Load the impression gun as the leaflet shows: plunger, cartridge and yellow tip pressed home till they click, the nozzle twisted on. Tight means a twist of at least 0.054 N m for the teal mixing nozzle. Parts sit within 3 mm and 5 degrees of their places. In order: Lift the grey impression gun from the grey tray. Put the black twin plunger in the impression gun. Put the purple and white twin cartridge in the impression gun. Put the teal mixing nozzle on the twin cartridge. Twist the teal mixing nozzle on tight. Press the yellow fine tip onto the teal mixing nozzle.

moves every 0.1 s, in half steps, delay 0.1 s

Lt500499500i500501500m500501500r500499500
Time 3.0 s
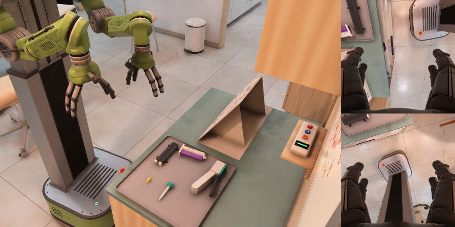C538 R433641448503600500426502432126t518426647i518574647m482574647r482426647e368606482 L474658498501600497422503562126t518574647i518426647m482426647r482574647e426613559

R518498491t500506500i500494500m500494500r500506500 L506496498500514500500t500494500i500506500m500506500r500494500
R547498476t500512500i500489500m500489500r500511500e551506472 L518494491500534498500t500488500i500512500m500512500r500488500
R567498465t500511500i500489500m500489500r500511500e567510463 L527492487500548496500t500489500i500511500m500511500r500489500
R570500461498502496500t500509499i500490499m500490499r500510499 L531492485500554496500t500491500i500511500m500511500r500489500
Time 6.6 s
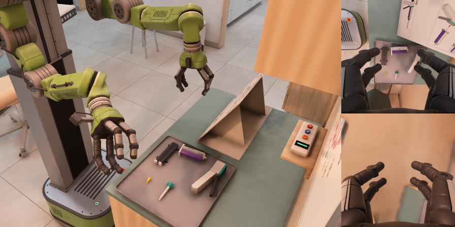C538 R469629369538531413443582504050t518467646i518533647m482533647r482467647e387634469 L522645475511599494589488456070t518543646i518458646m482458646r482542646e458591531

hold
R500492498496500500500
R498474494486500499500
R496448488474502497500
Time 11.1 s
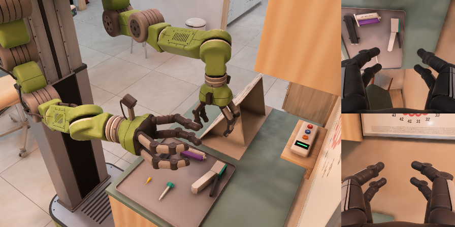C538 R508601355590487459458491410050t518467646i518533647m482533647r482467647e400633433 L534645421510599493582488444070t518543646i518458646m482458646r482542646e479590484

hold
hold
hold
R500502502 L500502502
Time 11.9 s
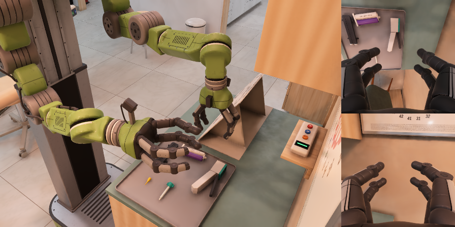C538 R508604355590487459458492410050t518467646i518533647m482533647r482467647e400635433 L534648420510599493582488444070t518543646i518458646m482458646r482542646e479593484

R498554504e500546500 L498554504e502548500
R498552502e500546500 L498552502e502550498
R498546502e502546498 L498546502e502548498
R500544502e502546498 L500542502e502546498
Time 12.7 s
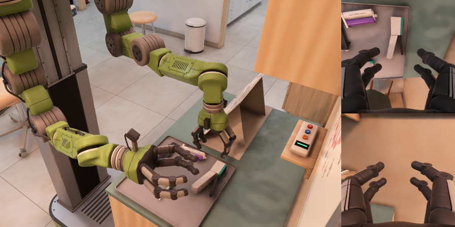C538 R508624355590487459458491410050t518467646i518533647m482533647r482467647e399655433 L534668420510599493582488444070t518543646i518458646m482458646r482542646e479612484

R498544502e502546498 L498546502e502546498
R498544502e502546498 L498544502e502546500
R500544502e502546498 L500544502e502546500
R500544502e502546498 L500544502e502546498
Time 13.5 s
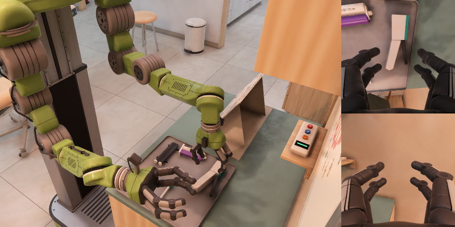C538 R507643355590487459458492410050t518467646i518533647m482533647r482467647e400674433 L534687420510599493582488444070t518543646i518458646m482458646r482542646e479631484

hold
R498500504
hold
hold
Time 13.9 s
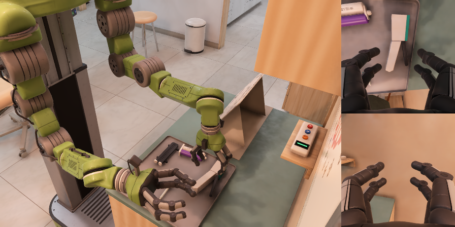C538 R507644355590487459458491410050t518467646i518533647m482533647r482467647e400676433 L534688421510599493582488444070t518543646i518458646m482458646r482542646e479633484

Re502498498 L500534500e504526496
Re502496498 L502564496500502500500e504544496
L502568496
L504550498
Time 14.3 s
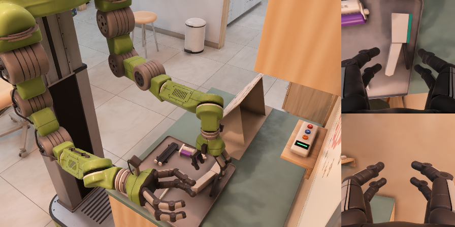C538 R507644355590487459458492410050t518467646i518533647m482533647r482467647e400676433 L534695420509599494582489444070t518543646i518458646m482458646r482542646e480638484

L502542500
L502536500
L500522500
hold
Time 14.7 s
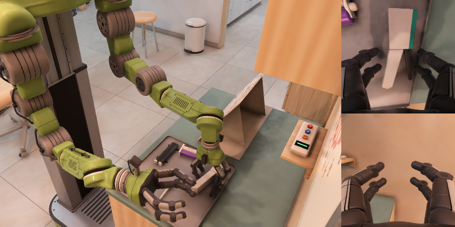C538 R507644355590487459458492410050t518467646i518533647m482533647r482467647e399676433 L535705419509599494582488443070t518543646i518458646m482458646r482542646e480642483

hold
hold
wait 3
L498498504
hold
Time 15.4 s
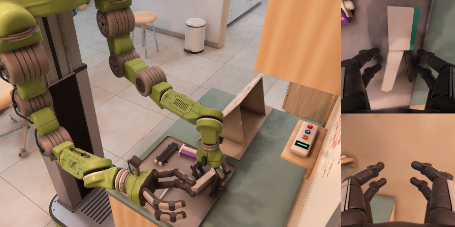C538 R507644355590487459458492410050t518467646i518533647m482533647r482467647e400676433 L535706419510599493582488443070t518543646i518458646m482458646r482542646e480643483

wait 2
Lt500495500i500505500m500505500r500495500
hold
Lt500495500i500505500m500505500r500495500
Lt500495500i500505500m500505500r500495500
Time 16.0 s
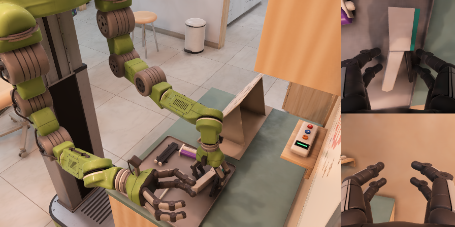C538 R507644355590487459458492410050t518467646i518533647m482533647r482467647e400676433 L535706419510599493582488443063t518540646i518461646m482461646r482539646e480643483

Lt500495500i500505500m500505500r500495500
Lt500495500i500505500m500505500r500501500
Lt500496500i500505500m500500501r500501500
Lt500496500i500505500m500499500r500501500
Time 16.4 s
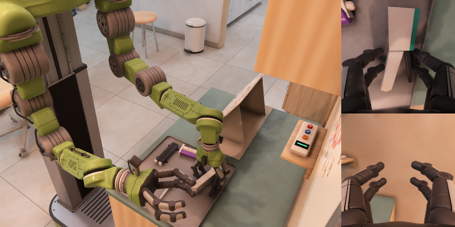C538 R507644355590487459458492410050t518467646i518533647m482533647r482467647e400676433 L535706419510599493582488443052t518534646i518466646m482465647r482537647e480643483

Lt500496500i500505500m500499500
Lt500496500i500505500
Lt500496500i500505500
Lt500501500i500505500
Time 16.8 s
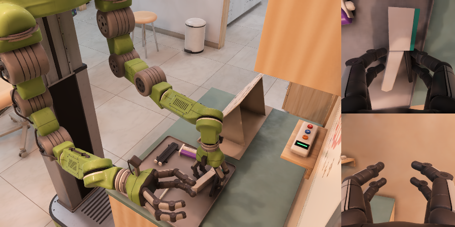C538 R507644355590487459458492410050t518467646i518533647m482533647r482467647e400676433 L535706419510599493582488443041t518529646i518472647m482464647r482538647e480643483

Lt500499500i500501500m500501500r500499500
Lt500488497i500516495m500518496r500482497
Lt500475492i500531487m500535489r500465490
Lt500469486i500541478m500544481r500456482
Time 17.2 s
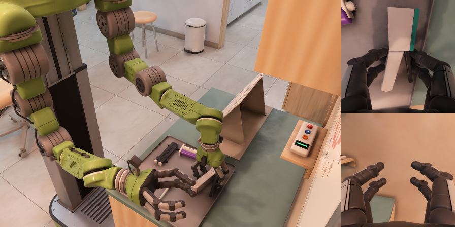C538 R507644355590487459458492410050t518467646i518533647m482533647r482467647e400676433 L535706419510599493582488443036t518527646i518475646m482466646r482535646e480643483

R497504514498498508500 L500484502t500470487r500458483
R493516536495492520500 L498458502500502500500i500541479
R488524555493488530500 L498442502500506498500t500472488
R486526561491486532500 L496448504500512496500
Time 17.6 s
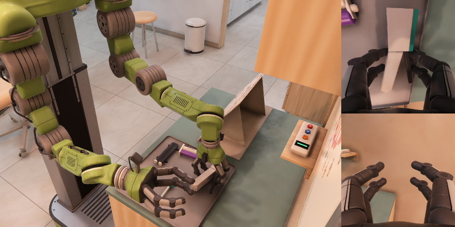C538 R507647359593495463462486408050t518467646i518533647m482533647r482467647e398675435 L535700419510599493581488443034t518525646i518475646m482467646r482533646e480641483

R488526559491486534500 L498464508500520492500
R490526558491486534500 L498478510498528488500
R492528558493486534500e490494508 L498488510498532488500
R490528558493488534500e494496506 L498490512500534488500
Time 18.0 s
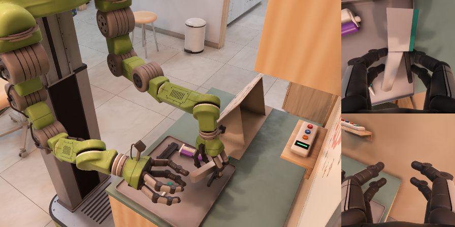C538 R505653372594516471476472407050t518467646i518533647m482533647r482467647e394673439 L535694421515598490570482430034t518525646i518475646m482467646r482533646e478640486

R490528558491488534500 L498488512499534486500
R490526558491486534500 L497488512499534486500
R490526560493486534500 L496488510500534488500
R490526560493486534500 L498490510500534488500
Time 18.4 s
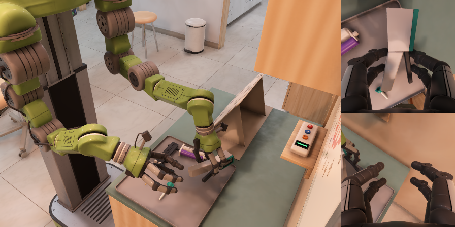C538 R503660384590537478493463407050t518467646i518533647m482533647r482467647e392672441 L535692423521597485548476416034t518525646i518475646m482467646r482533646e474641491

R490528558493486536500 L498490512497534486500
R492528558492486536500 L498490512497534486500
R492528560491486534500 L497488512498534488500e487520523
R492528560493486534500 L498488512500534488500e489526518
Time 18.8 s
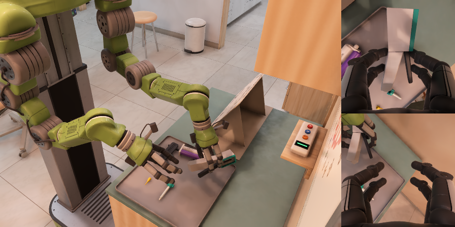C538 R501667396580558483511458410050t518467646i518533647m482533647r482467647e393669441 L535690424526594478523472407034t518525646i518475646m482467646r482533646e470643496

R492528558493486534500 L498488510499534486500e489524520
R492526558493486534500 L498490510497534486500
R490528558493486534500 L498490512497534486500
R490528558495484532500 L498488512499534486500e491516518
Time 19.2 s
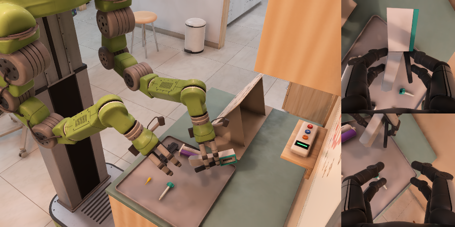C538 R499673409565575486530458414050t518467646i518533647m482533647r482467647e395666440 L535688426528591470496470405034t518525646i518475646m482467646r482533646e467648500

R492528558497482532500 L496488510499532486500e491520516
R492528558499482532500 L496490510499532486500
R492528558501480530500 L498490512501532484500
R492530558501480530500 L498490512501532482500
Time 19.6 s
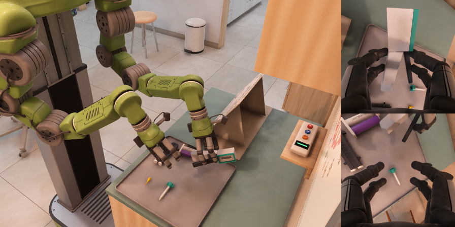C538 R497680421547588491550465420050t518467646i518533647m482533647r482467647e400663440 L535686428530588463470472409034t518525646i518475646m482467646r482533646e465651504

R492528558503478530500 L498488510501532482500e489516516
R492528558505478530500 L498488510501530480500e489520516
R492530556505476528500 L498488510501530480500
R492528556505476528500 L496490510501530480500
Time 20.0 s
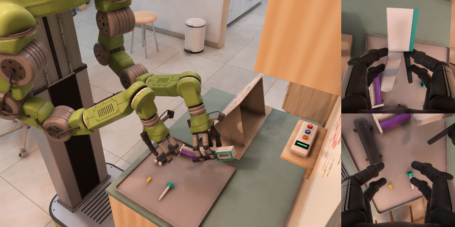C538 R495687433528596499568480429050t518467646i518533647m482533647r482467647e406659440 L535684430533584457447479418034t518525646i518475646m482467646r482533646e462654508

R490528556507476528500 L496490510501530480500
R492528556507476528500 L497488512501530478500
R494522544505482522500 L498490510501522482500
R495510522 L498494504502512492500
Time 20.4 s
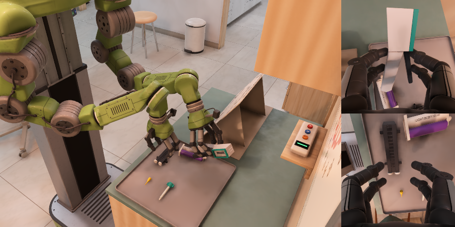C538 R493693445508600506581497442050t518467646i518533647m482533647r482467647e413654441 L535682432535579451428489431034t518525646i518475646m482467646r482533646e459655512

R496502506502498502500
L498498500500500500500
hold
hold
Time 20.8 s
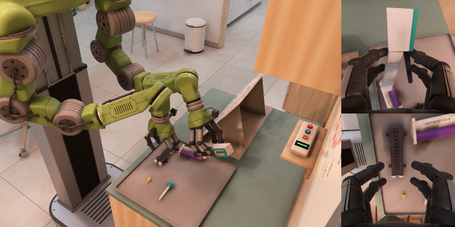C538 R492694447505600507582500443050t518467646i518533647m482533647r482467647e415653442 L535681432535579450426491434034t518525646i518475646m482467646r482533646e458656513

hold
R498524500
R496546498
R494550500
R496536502500498500500e498526500 Le500498500
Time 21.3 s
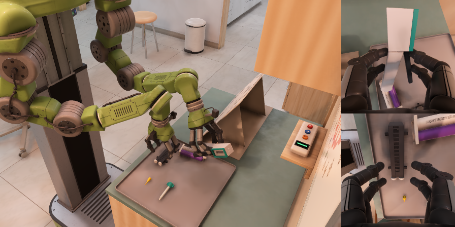C538 R492699447505600507582500443050t518467646i518533647m482533647r482467647e414655442 L535681432535579450426491433034t518525646i518475646m482467646r482533646e458656513

R498530502
R500526502 L496498500
R500516502
hold
